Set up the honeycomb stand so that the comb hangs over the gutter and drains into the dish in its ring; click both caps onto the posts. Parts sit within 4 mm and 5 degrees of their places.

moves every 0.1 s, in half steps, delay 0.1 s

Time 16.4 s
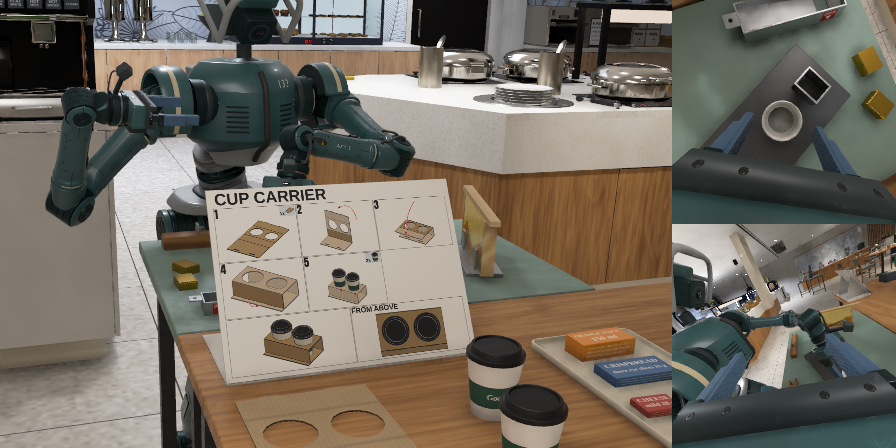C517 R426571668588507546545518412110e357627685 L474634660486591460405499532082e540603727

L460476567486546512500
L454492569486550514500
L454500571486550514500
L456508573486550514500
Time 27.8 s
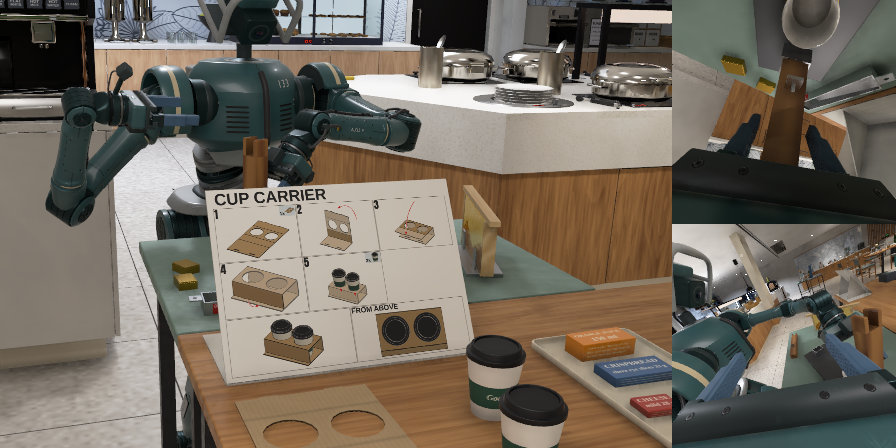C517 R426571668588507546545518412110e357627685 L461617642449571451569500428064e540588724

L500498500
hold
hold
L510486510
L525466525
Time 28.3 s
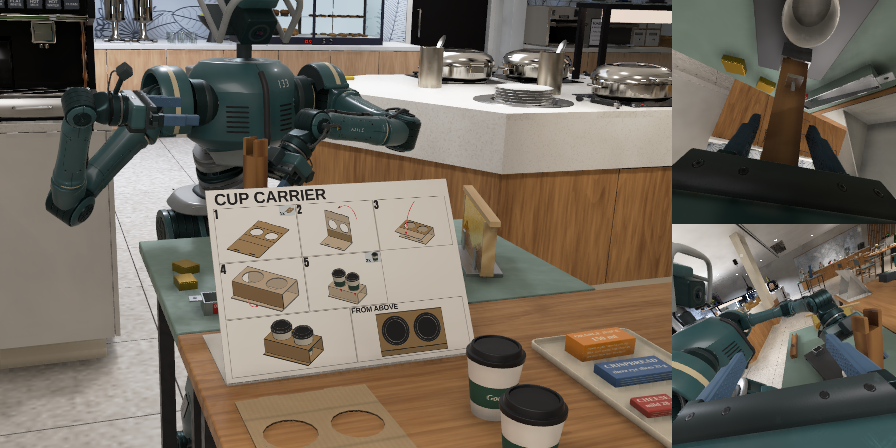C517 R426571668588507546545518412110e357627685 L461616642449571451569500428064e541588724

L547460549500502500500
L566468570502508498512e568484558
L578486584502512496500e574492574
L583504590504512496500e570506584
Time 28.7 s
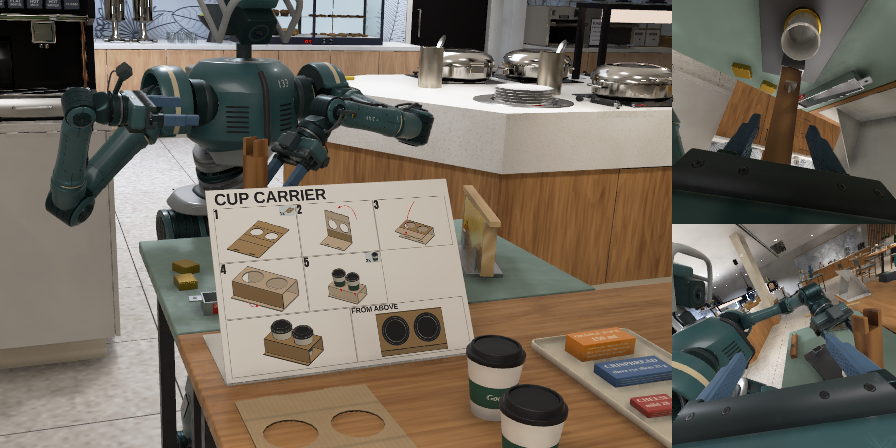C517 R426571668588507546545518412110e357627685 L475609657448572454566499425076e554585736

L583518592504512496500e563514590
L583522592504512496500e559512600
L583524592504512496500
L585524592504512496500
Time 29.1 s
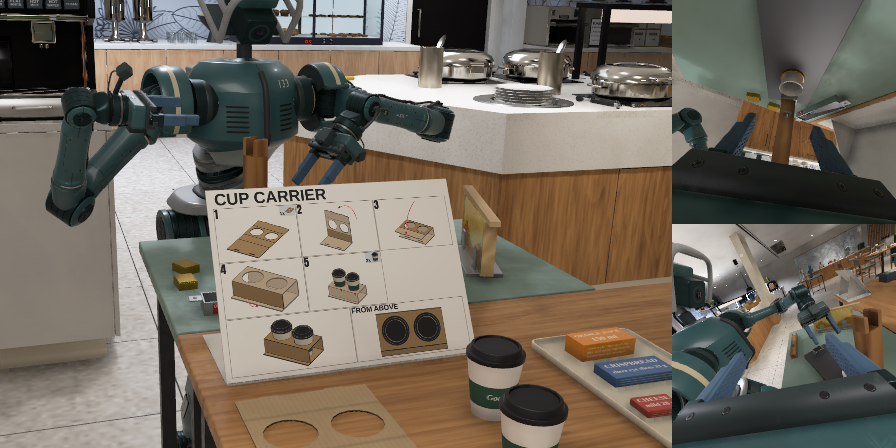C517 R426571668588507546545518412110e357627684 L491612674447574459560499420076e568588757

L585524592504512498500
L583526592504510498500
L583528592504510496500
L585528592504512496500e507486618
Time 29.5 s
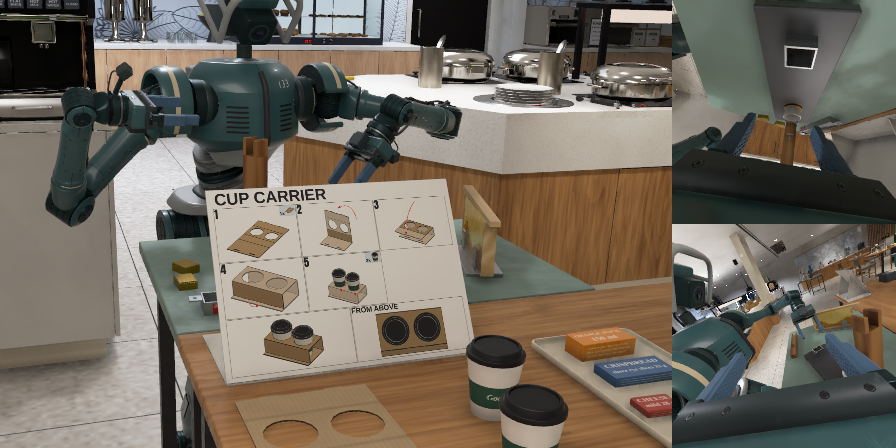C517 R426571668588507546545518412110e357627684 L510617694446576465554499416076e573589783

L585528592502512496500
L583528592502510496500
L583528592504510496500
L583530590504512496500
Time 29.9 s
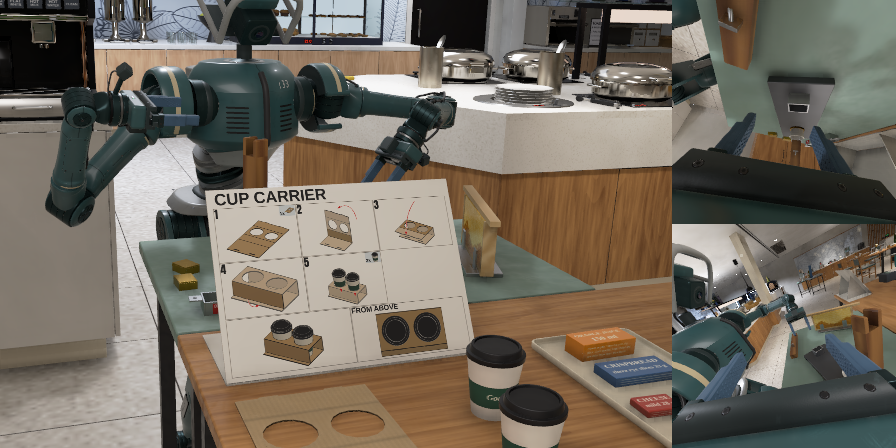C517 R426571668588507546545518412110e357627684 L528623714445578470547499412076e571585807

L583532590504512496500
L583534590504512496500
L574532584504510496500
L564532574504510496500
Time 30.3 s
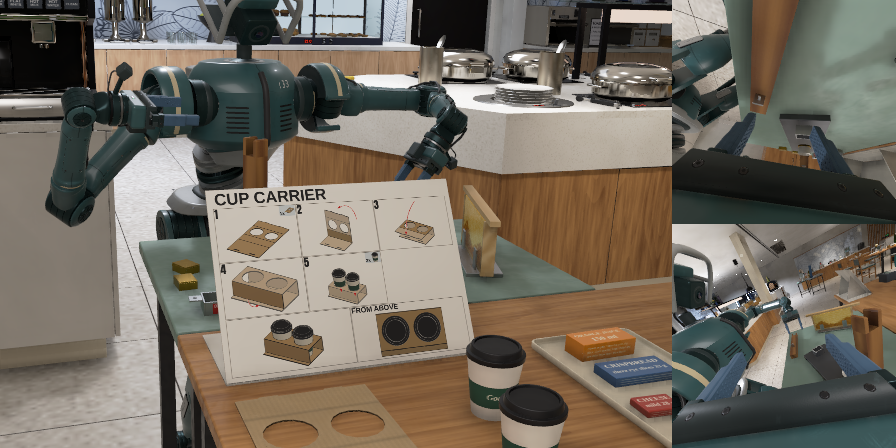C517 R426571668588507546545518412110e357627684 L548631735445580477538500408076e566579822

L546532559504510496500
L529532541502508496500
L515522522502506498500
L504508508
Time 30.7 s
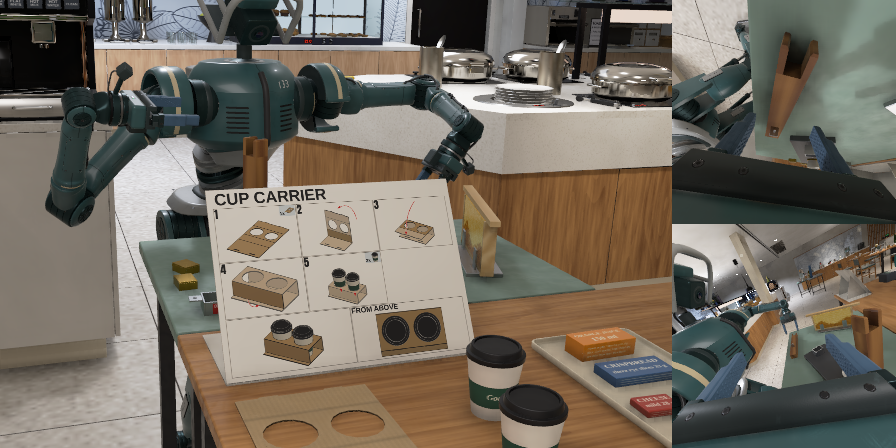C517 R426571668588507546545518412110e357627684 L555637745445582482533501406076e564577825

L500502500
hold
hold
L490516496
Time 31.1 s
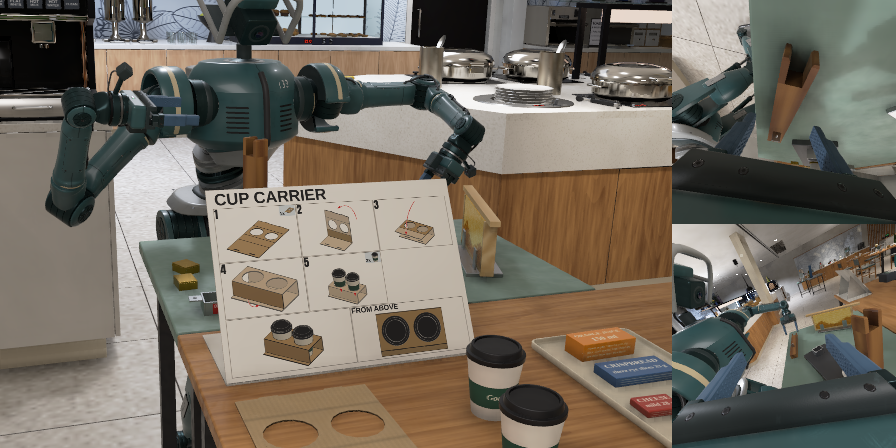C517 R426571668588507546545518412110e357627684 L555637745445582483532501405076e564577825

L476540491500500498500
L468552487
L466554487500500500482
L472544491
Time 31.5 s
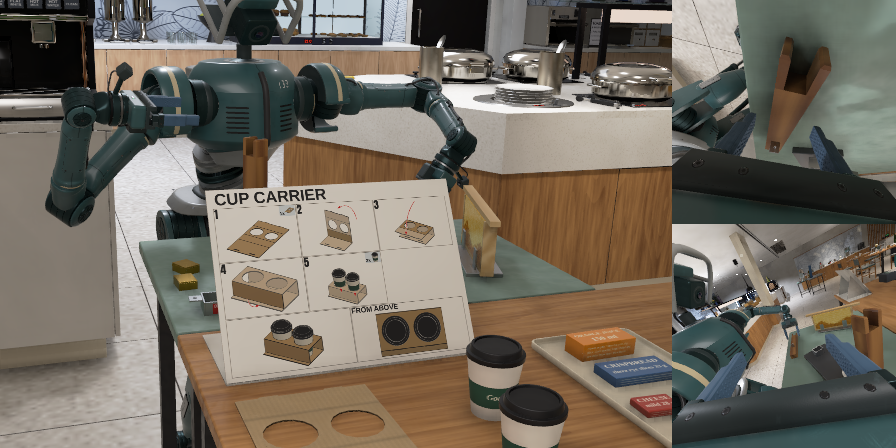C517 R426571668588507546545518412110e357627684 L549647743446582483532501405074e565579823

L478534495
L488518496
L496506498
hold
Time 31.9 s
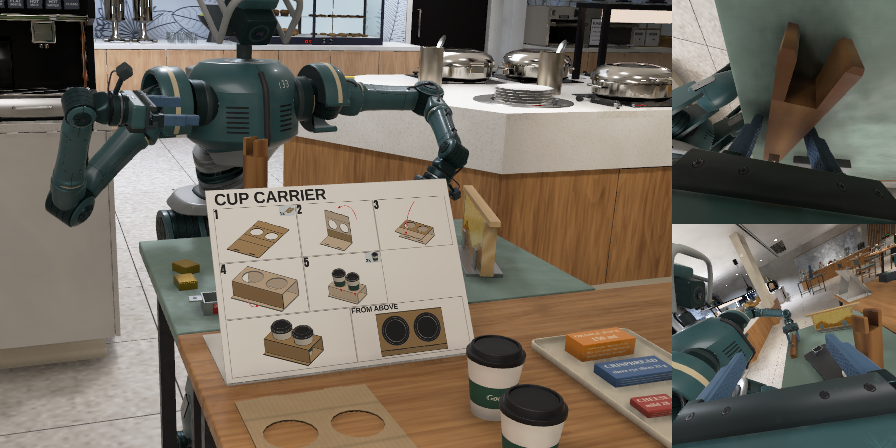C517 R426571668588507546545518412110e357627684 L546652742446582483532501405058e566581821

L500500500500500500468
hold
hold
hold
hold
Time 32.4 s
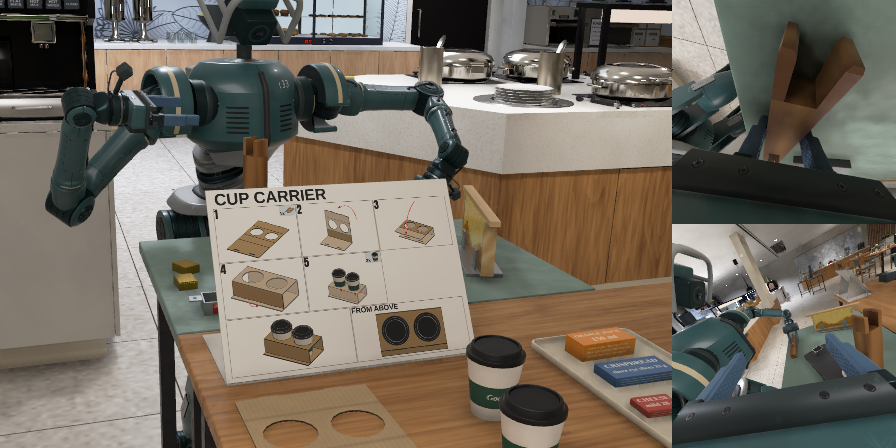C517 R426571668588507546545518412110e357627684 L546652742446582483532501405040e566581821

hold
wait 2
L498478500500500498500
L496454496502498496500
L485430478512494484500
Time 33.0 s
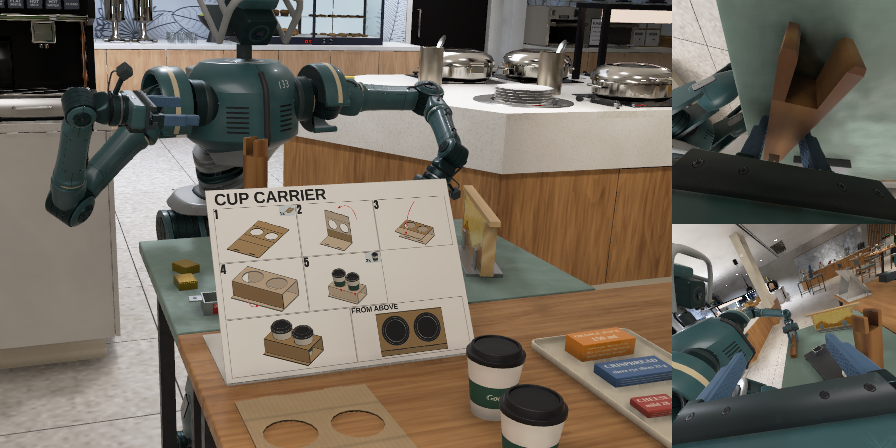C517 R426571668588507546545518412110e357627684 L546649742447583483532501405040e565580822

L473416461521492469500
L465412449523492463500e532520425
L460416445523490463500e537520389
L458420441525490463500e536514355
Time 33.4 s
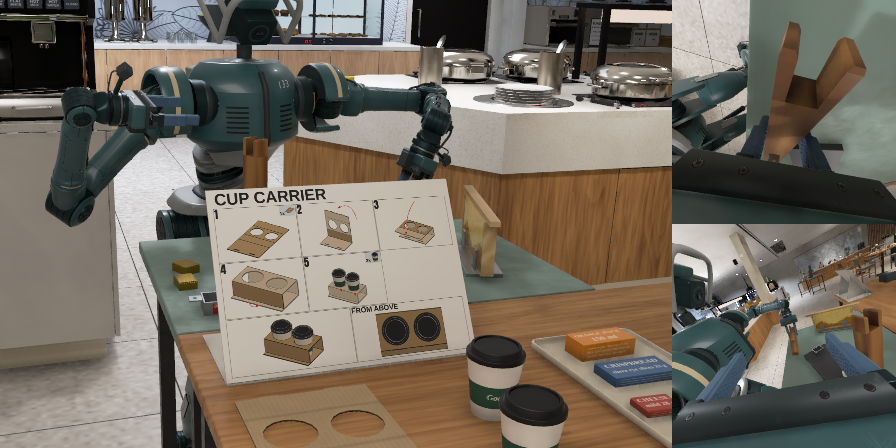C517 R426571668588507546545518412110e357627684 L540631733469595493539506408040e571583807

L456426437525490463500e523502329
L456428435525490463500e503470320
Re500498500 L454430435525490461500e481432326
L454434435525490459500e460400343
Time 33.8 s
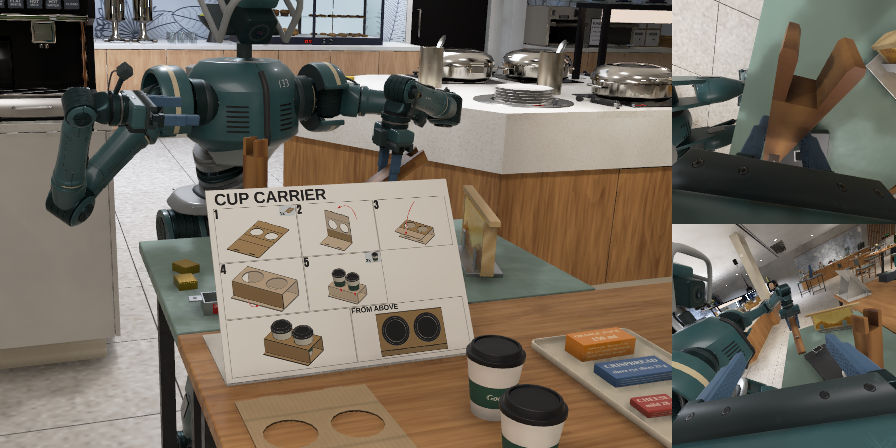C517 R426571668588507546545518412110e357627685 L531615719499599510548509413040e572577769

L456438435527488457500e434388356
L458442435527488457500e410378374
L458448437527490455500e383368393
L460458441529490453500e355372408
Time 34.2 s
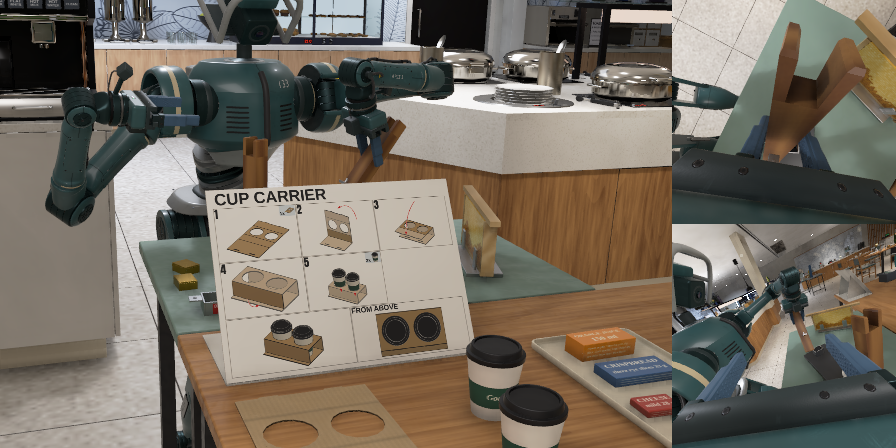C517 R426571668588507546545518412110e357627684 L522602705530590532558509419040e552550741

L464468445527488453500e334396421
L473480457523490455500e338432436
L483492468521492461500e359466452
L491506480515494474500e397492465
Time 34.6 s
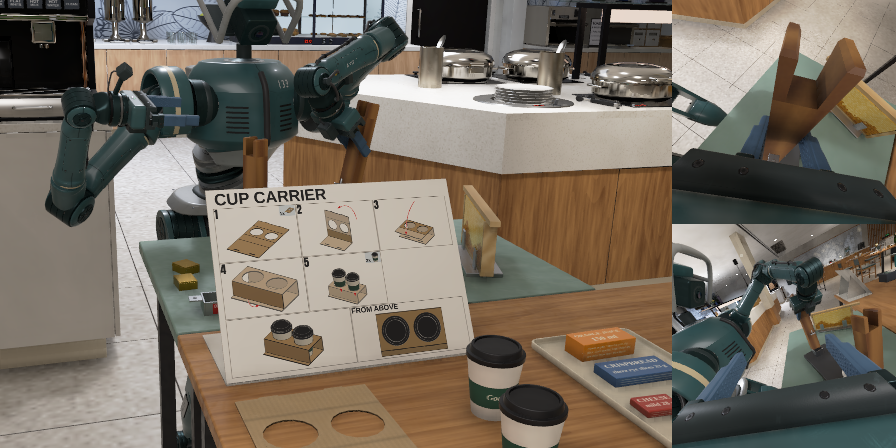C517 R426571668588507546545518412110e357627684 L515596695554567552567503426040e518534726

L496512490510496484500e437506478
L498508496504498492500e470506489
L500502500502500496500
hold
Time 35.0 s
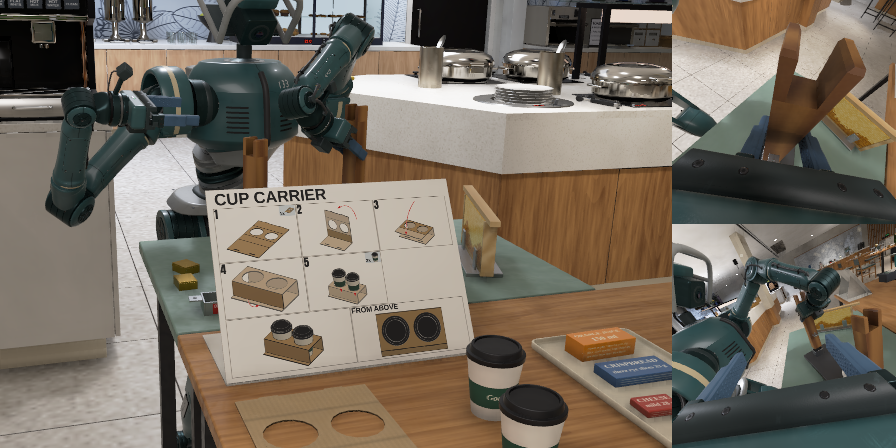C517 R426571668588507546545518412110e357627684 L514597692559557557570499428040e509535724

hold
hold
hold
L500502500
L500506500
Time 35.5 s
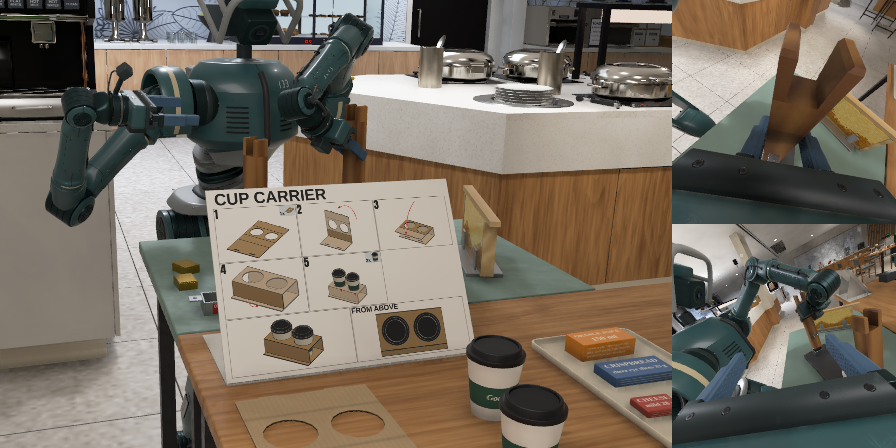C517 R426571668588507546545518412110e357627684 L514598693560556557570500428040e509535723

L500510500
L500512502
L500510502
L500510500
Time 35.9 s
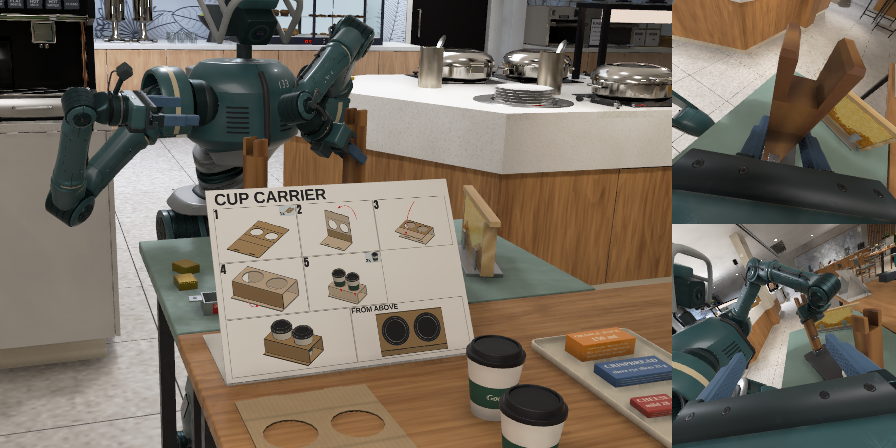C517 R426571668588507546545518412110e357627684 L514600693560556557570500428040e510536723

L500510500
L500510500
L498510500
L498510500
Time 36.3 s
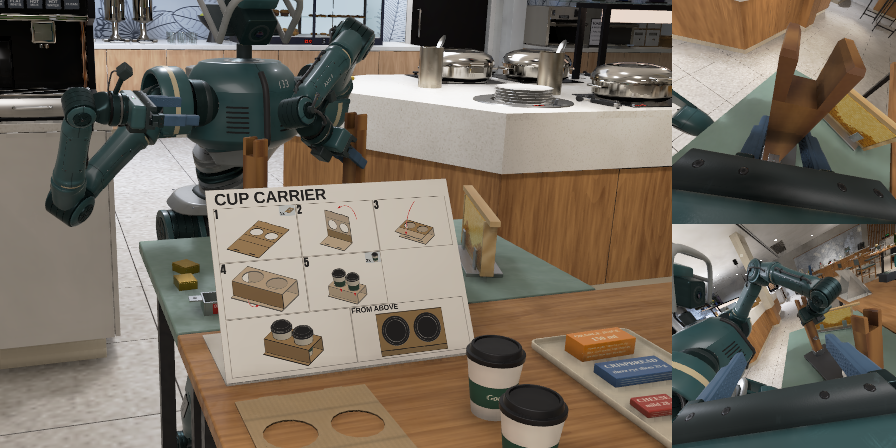C517 R426571668588507546545518412110e357627684 L514603693560556557569499428040e510537722

L500510500
L500512500
L500512500
L500510500
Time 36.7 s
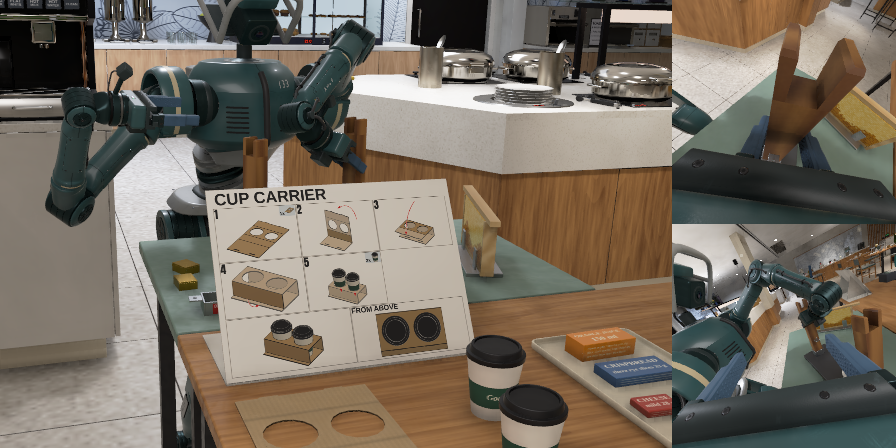C517 R426571668588507546545518412110e357627684 L514605693560556557569500428040e510539721

L500510500
L498510500
L498510500
L500510500
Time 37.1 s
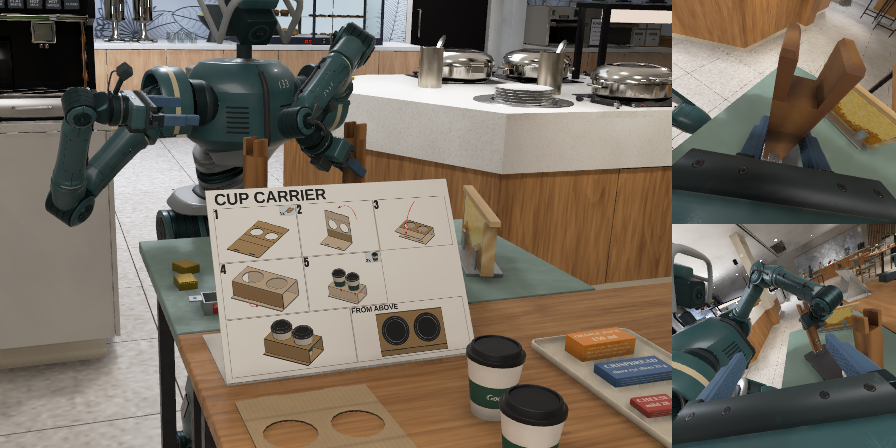C517 R426571668588507546545518412110e357627684 L514608693560556557569499428040e510540720

L500510500
L500506500
hold
hold
L500504500500500500524
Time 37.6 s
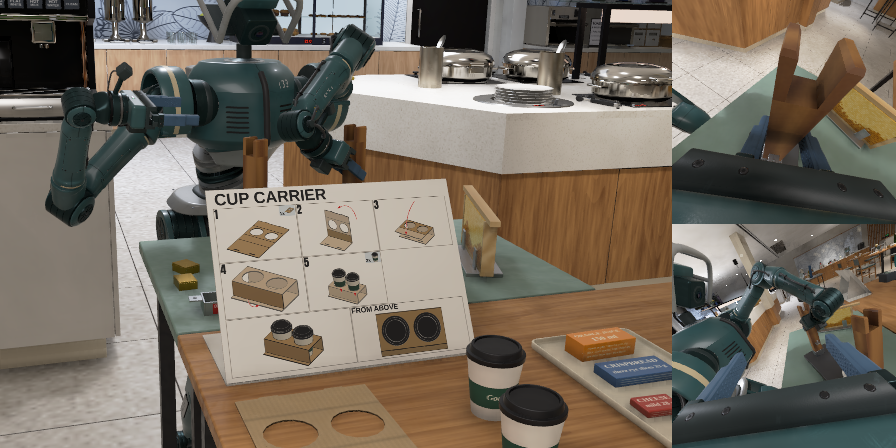C517 R426571668588507546545518412110e357627684 L514609693560556557569500428040e511541720

L500502500
L500498500
hold
L500498500
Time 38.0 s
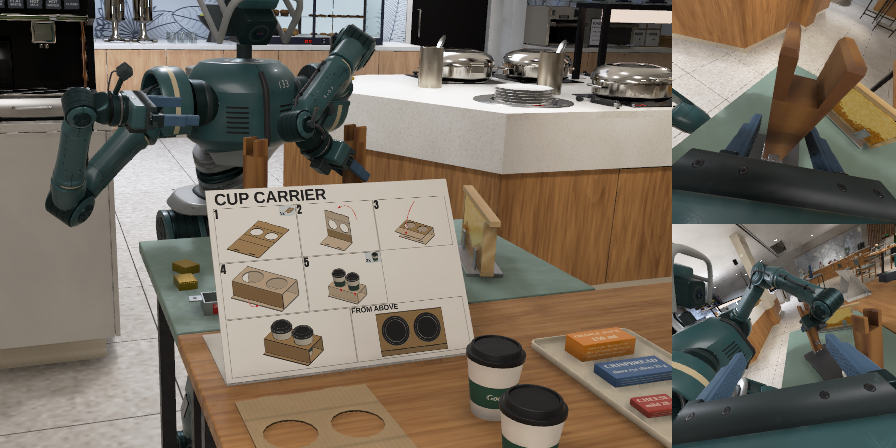C517 R426571668588507546545518412110e357627684 L514609693560556557569500428064e511541720

hold
hold
R508512490494500510480 L484482482
R517528476489500524500 L469460469500502502500e462496493
R529546457483500534500 L475430473500510504500e456466511
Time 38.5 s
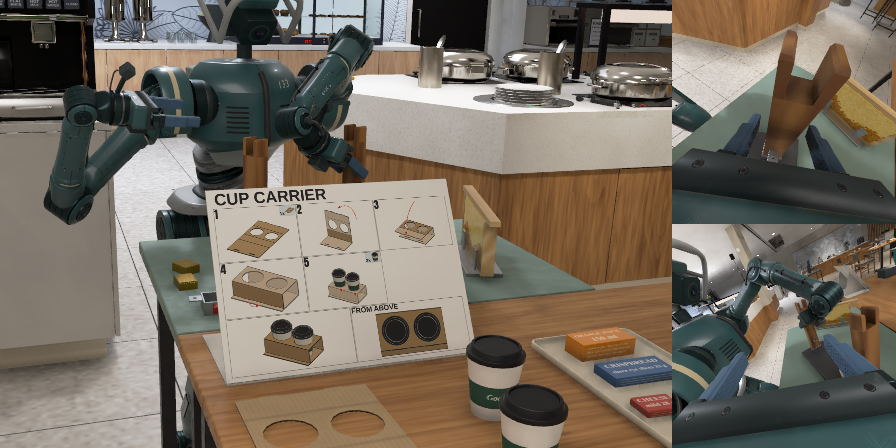C517 R428574665587517546543518412097e355623682 L510604689560557557569500428064e507541719

R540558445479502539500 L496402486500520506500e469438535
R546566437477502541500 L518390505498526510500e500420556
R548568433479502541500 L539390523498528512516e528418571
R548566431479502541500 L553394533500530512500e544424583
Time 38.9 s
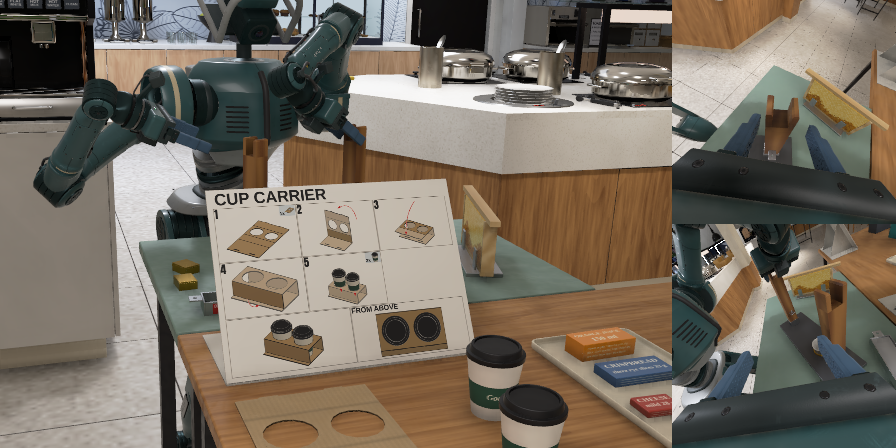C517 R437588652578548541537517409090e356611672 L514582690565561546555504417064e506525731

R550566429479502539500 L559398538500532512500e550434589
R550566429479502539500e557468452 L565408544500532512500e559444596
R550566429479502539500e559466456 L571420550500532512500e567456602
R548566429479502539500e559462460 L580434556500534514500e575470608
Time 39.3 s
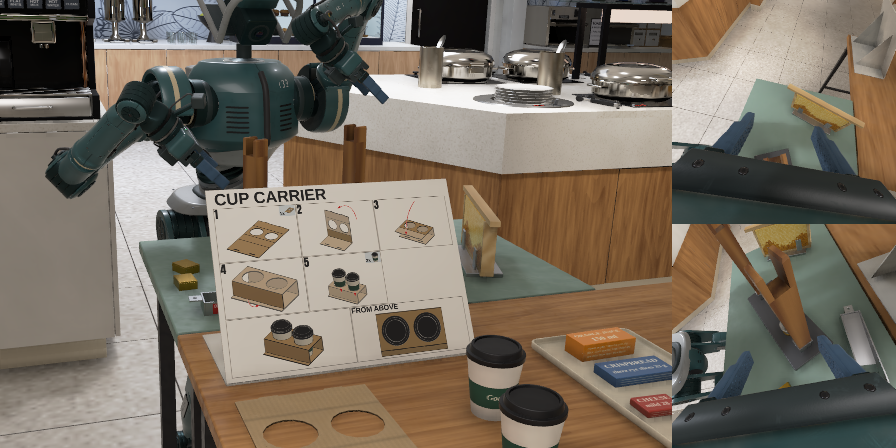C517 R448602636560574531532513406090e369604661 L528561699568568529532508406080e519512752

R548566429479502539500e567468464 L586448560500536514500e581486616
R546566429479502539500 L590470564498538514500e587506620
R546566429479502539500 L592490565498540514500e589526620
R546566431477500539500 L592512565500540516500e591548616
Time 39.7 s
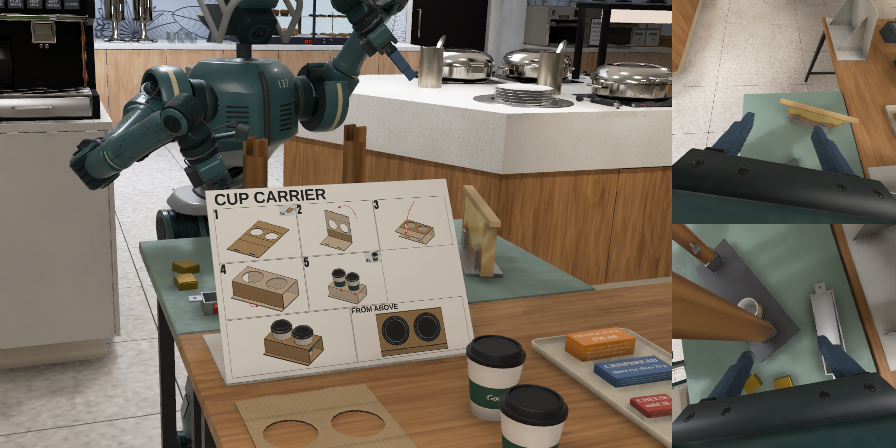C517 R457617620535592519528509404090e386598654 L548554713565576509502510401080e539513778

R542566435477500539500 L588532564500538516500e601580605
R536562443479502537500 L584554560500536514500e601606595
R529554453481500533500 L580568558500534514500e586622588
R519544469485500524500 L572580554500534514500e570634582
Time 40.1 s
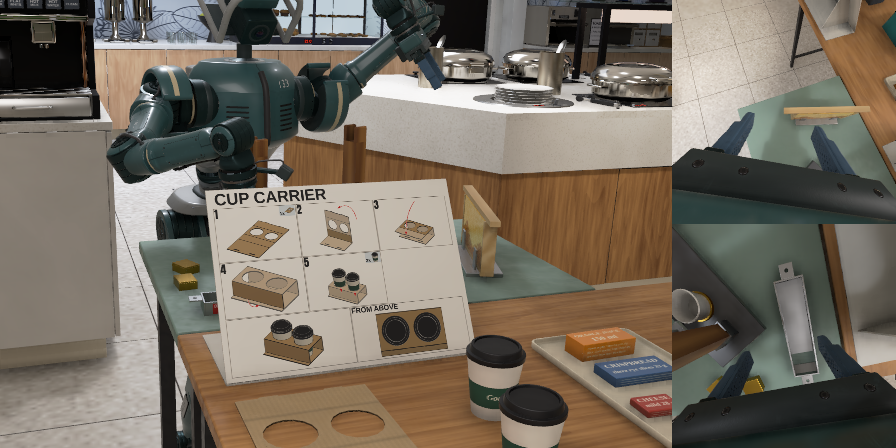C517 R464630607508600505526503403090e404593652 L566565726555583492473508404080e560535800

R511534482488500516500 L565590550500532512500e548636579
R506520492492500508500 L559598544500530512500e528634573
R504506498 L551602539500530512500e510626570
R502500500500500500500 L541596533500528510500
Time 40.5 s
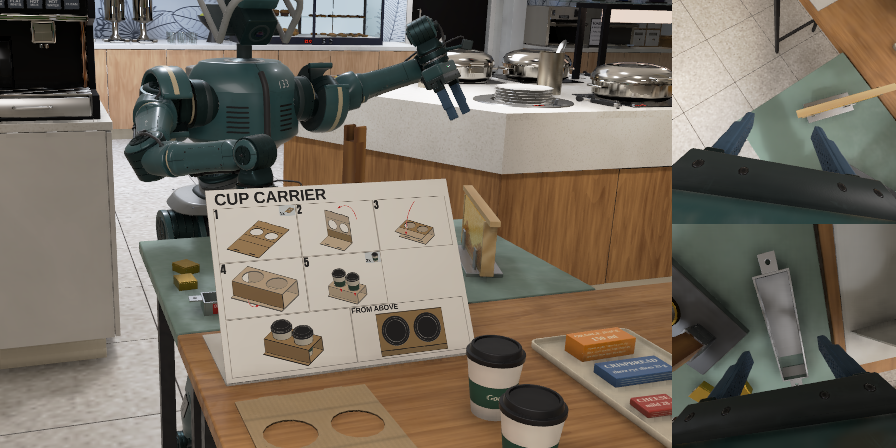C517 R466635605500600499525499403090e409593653 L579586736543588480450505414080e567564816

L533584525500526510500
L520564517500522510500
L510544510498518508500
L504520504
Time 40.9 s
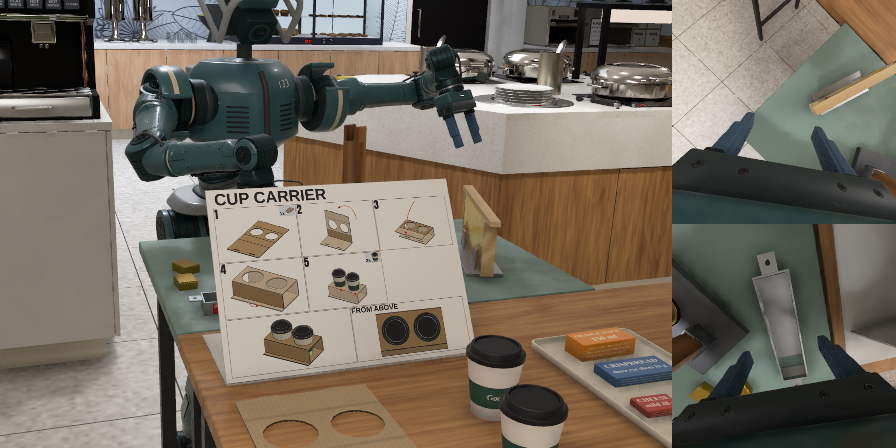C517 R466635605500600500525500403090e409593653 L584601740532591472435500424080e564579825

L502506502500504500500
hold
hold
R500528498
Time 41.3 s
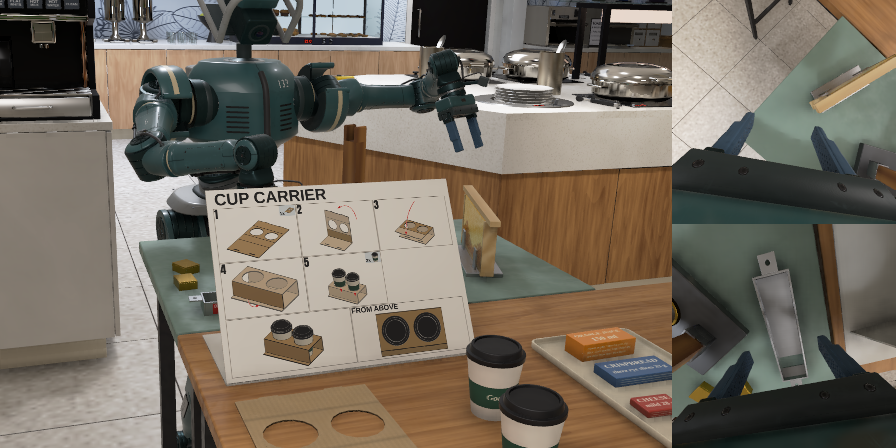C517 R466635605501600500525500403090e409593653 L584601740532590472434500425080e564579825

R500554498
R500566498
R500562500498502500482
R500548500
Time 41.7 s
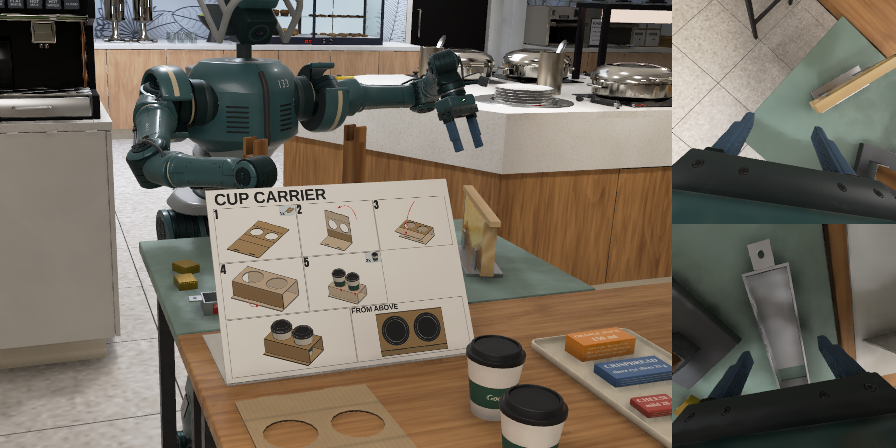C517 R466647604500600499525499403089e409598654 L584601740532590472434500425080e564579825

R500534500
R500518500
hold
R500500500
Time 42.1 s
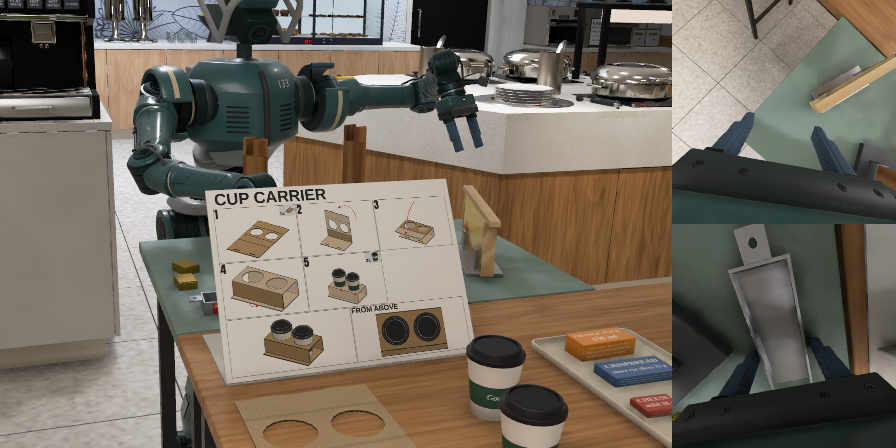C517 R466652604500600499525499403072e409600655 L584601740532590472434500425080e564579825

R500500500500500500468
hold
hold
hold
hold
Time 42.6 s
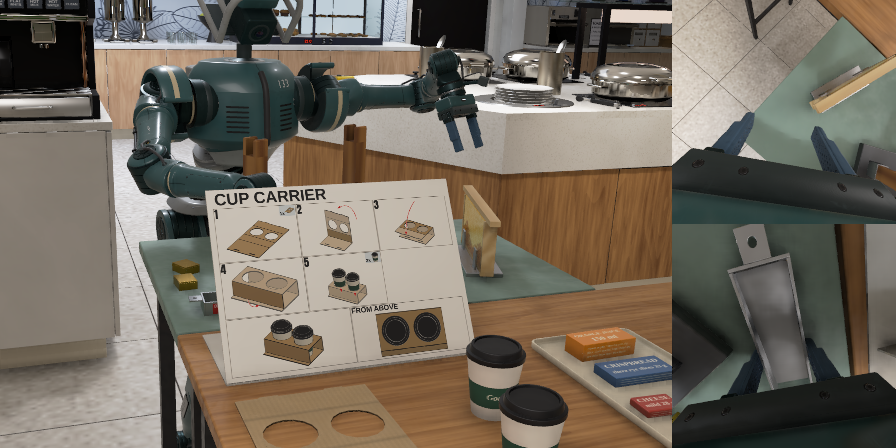C517 R466652604500600499525499403054e409600655 L584601740532590472434500425080e564579825

hold
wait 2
R500478500
R500452502500498500500
R502418504500496500500
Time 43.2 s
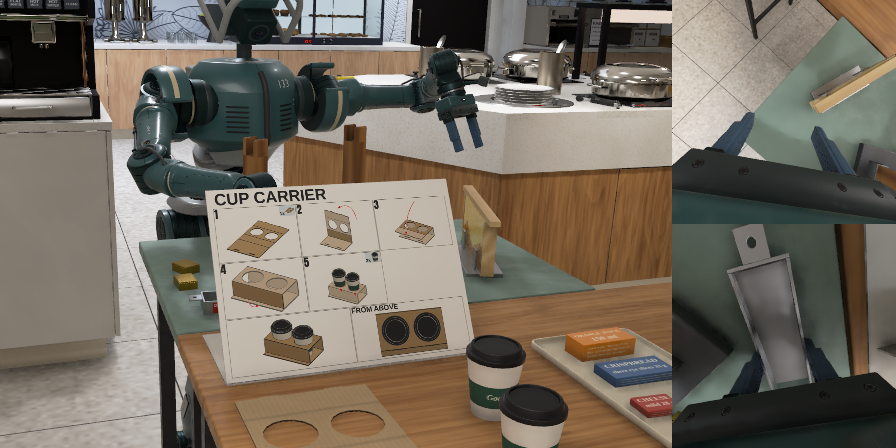C517 R466649604500600499525499403053e409598654 L584601740532591472434500425080e564579825

R504392510500494500500
R506378514500492500500 L500500500
R508378518502492500500
R511380520502490500500e506426494
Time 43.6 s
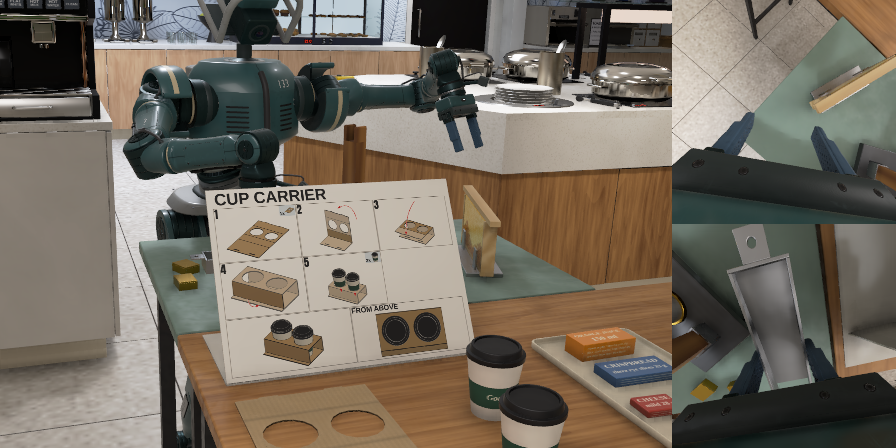C517 R467626607501600499530499405053e409587652 L584601740532590472434500425080e564579825

R513382524500490500500e502406496 Le500500500
R513382526500492500500e504400502
R517384530500490500500e512398510
R523386535500488500500e519398519
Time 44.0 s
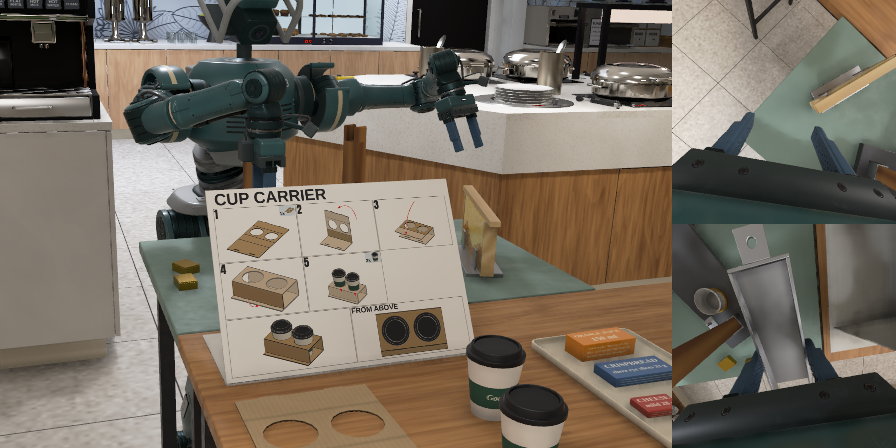C517 R470597613501600499538499407053e410566652 L584601740532590472434500425080e564579825

R529390543500486500500e521402529
R538402557500484500500e527410533
R546422569500482500500e529428535
R554468581500480500500e525464521
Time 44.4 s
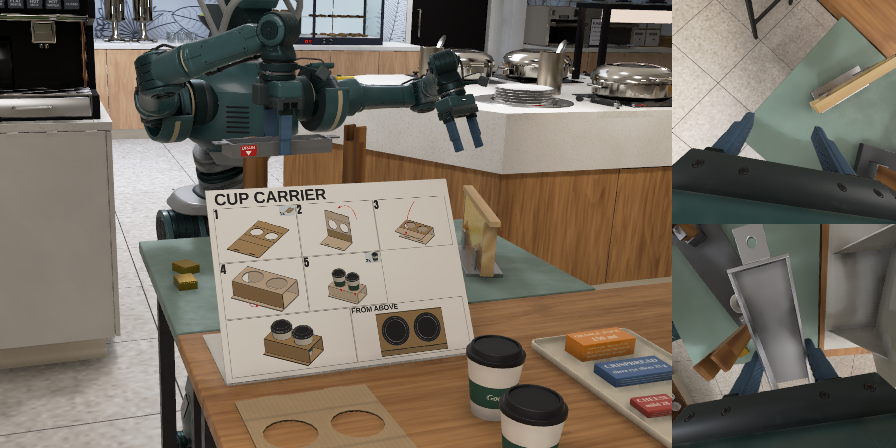C517 R477577623501600499547499412053e416547659 L584601740532590472434500425080e564579825

R558518584502478500500e518498505
R552560577502480500500
R544586565502484500500
R536600555502488500500
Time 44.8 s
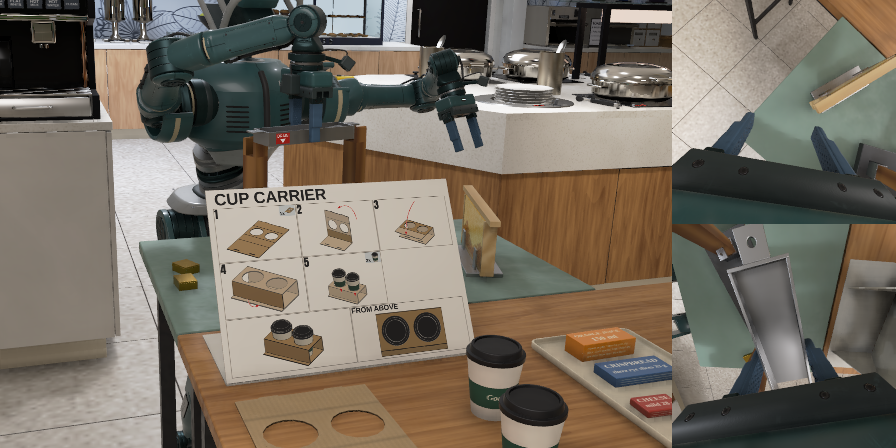C517 R489583641500600499560499420053e419550659 L584601740532590472434500425080e564579825

R529606549500490498500
R523610545500490498500
R519608539500490500500
R515596534502492500500
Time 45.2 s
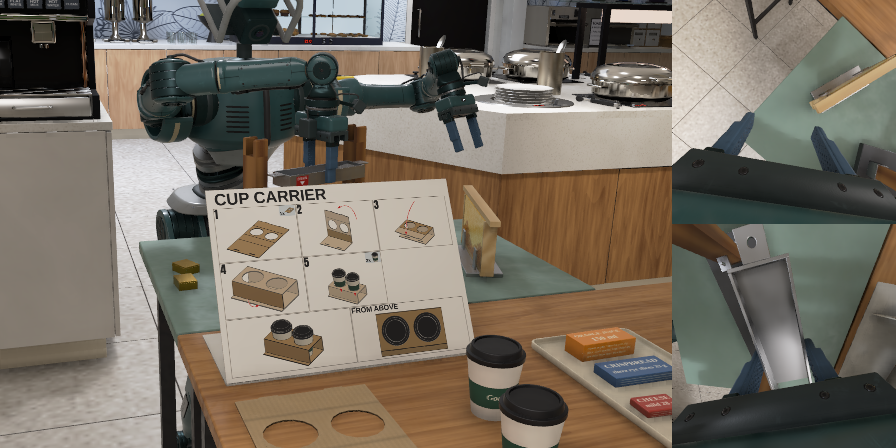C517 R496610652500600499567499426053e421561656 L584601740532590472434500425080e564579825

R509582530502494500500
R503562524
R498542518
R496520508
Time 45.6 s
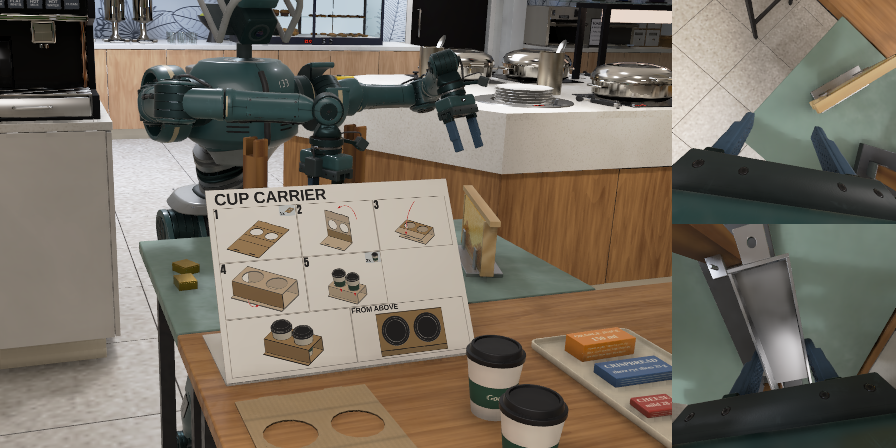C517 R497625657500600500569500427053e422568655 L584601740532590472434500425080e564579825

R498504502
hold
hold
R488502510
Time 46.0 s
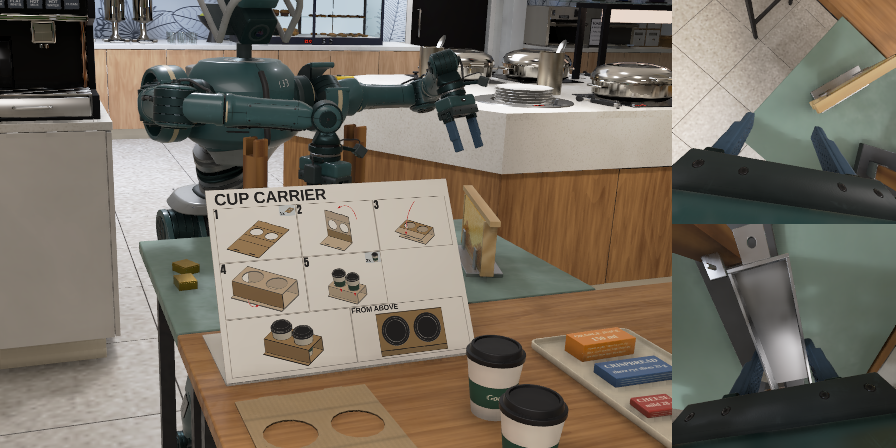C517 R496626657500600500569500427053e421568655 L584601740532590472434500425080e564579825

R475506523498500498500e478490495
R465506533
R465504535
R471506529
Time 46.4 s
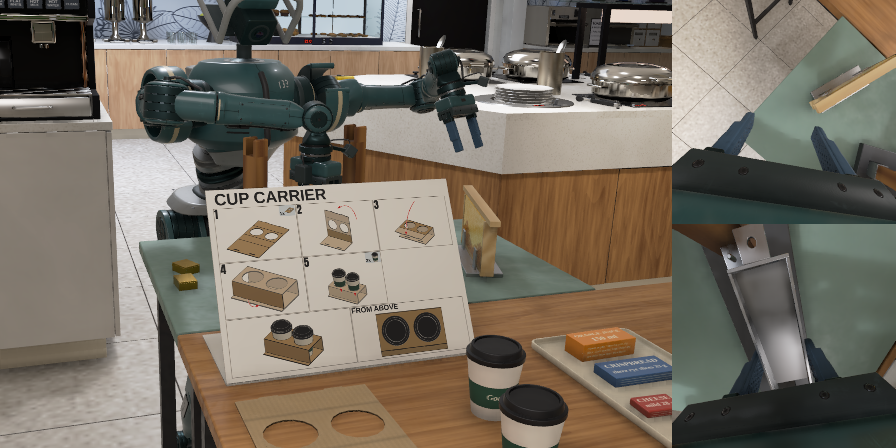C517 R490627664501600499569498427053e415566653 L584601740532590472434500425080e564579825

R481506521
R490504510
hold
hold
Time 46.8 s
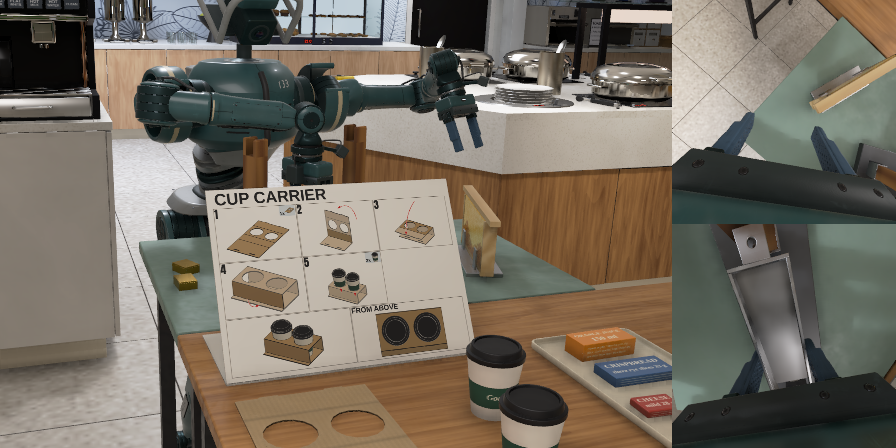C517 R487628666501600499569499427053e413567653 L584601740532590472434500425080e564579825

hold
R500500502500500502500
R500502502502502502500
R500506500
R500508498
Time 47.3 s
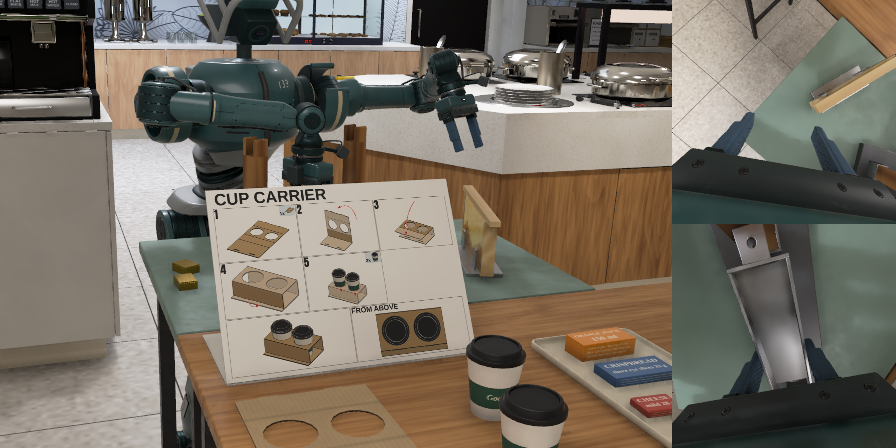C517 R487629667500600500568500427053e414567653 L584601740532590472434500425080e564579825

R500510498
R500510500
R500510500
R500510500
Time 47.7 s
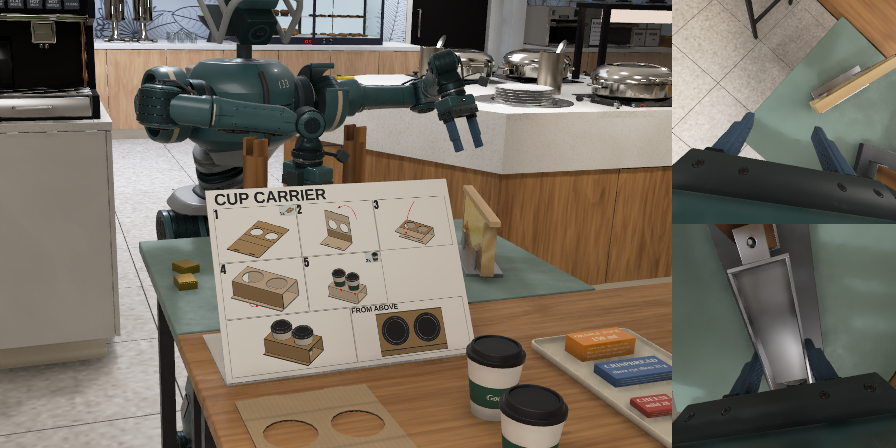C517 R487631667500600500568500427053e414568653 L584601740532590472434500425080e564579825

R500510500
hold
R498504502
hold
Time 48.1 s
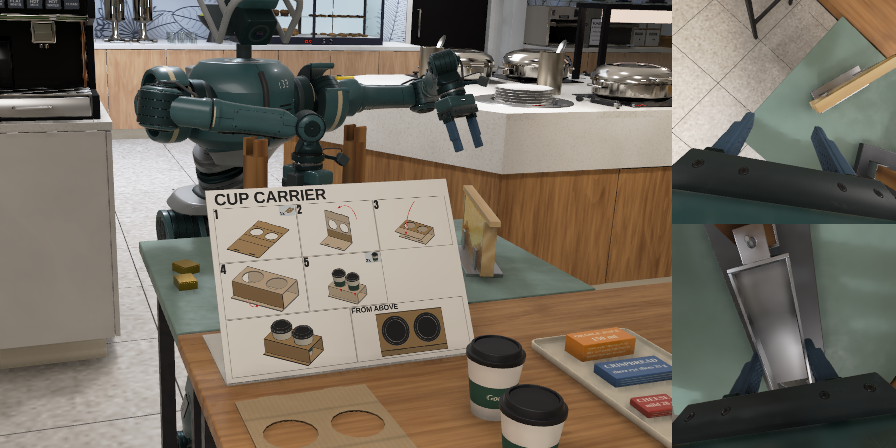C517 R487632666500600500568499427053e414569653 L584601740532590472434500425080e564579825

R500500500500500500500
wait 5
R500500500500500502525
hold
hold
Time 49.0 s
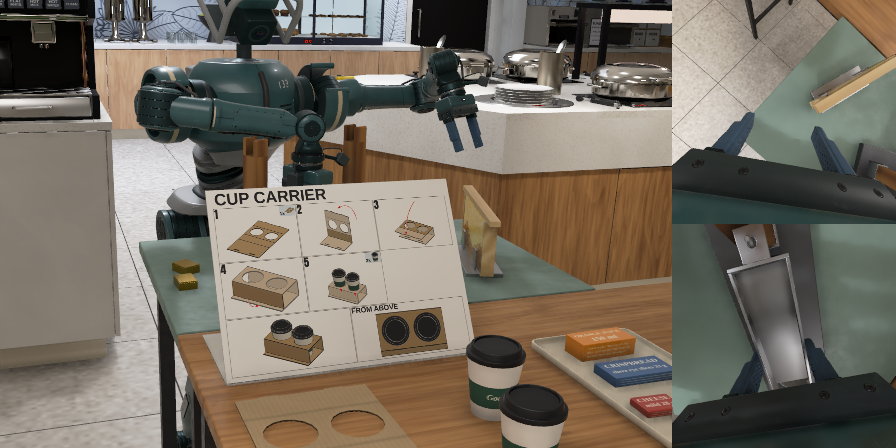C517 R487632667500600500568500427062e415569653 L584601740532590472434500425080e564579825

hold
hold
hold
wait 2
R500470500 L500500494498488506478
